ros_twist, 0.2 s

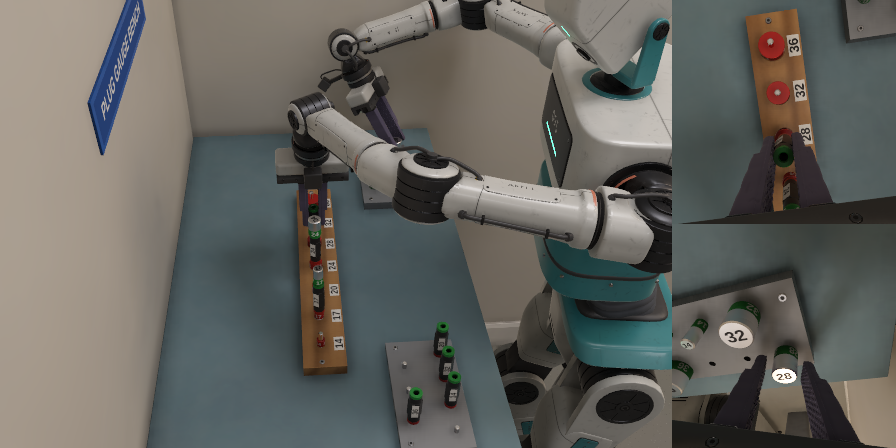R 393 -405 47, -48 13 -86, -26 -97 0, 41. L 548 -69 88, 2 -14 -99, -99 -15 0, 19. Base. Camera 416 1013 991, 6 -76 -65, -100 -8 0

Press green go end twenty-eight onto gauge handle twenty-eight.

right_twist: {linear: {x: -0.001, y: -0.002, z: -0.011}, angular: {x: -0.02, y: -0.02, z: 0.00}}
right_gripper: {position: 0.016}
left_twist: {linear: {x: -0.001, y: -0.001, z: -0.041}, angular: {x: 0.00, y: 0.00, z: 0.00}}
left_gripper: {position: 0.009}
cmd_vel: {linear: {x: 0.000, y: 0.000}, angular: {z: 0.00}}
